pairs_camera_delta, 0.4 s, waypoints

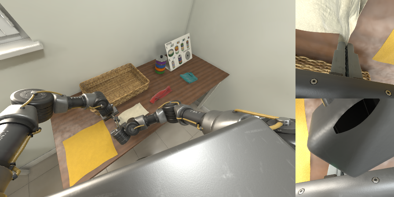R -210 209 748, -33 4 94, 80 -52 31, 2. L -272 143 797, -10 39 91, -80 52 -31, 2. Base. Camera 786, 0 -59 -81

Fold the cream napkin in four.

R: position x=+6 y=-27 z=-32 rotation rx=-1.1 ry=-0.6 rz=+0.9 grip=+2 | L: position x=+7 y=-29 z=-30 grip=+1 | base forward=+0 left=+0 turn_left=+0.0
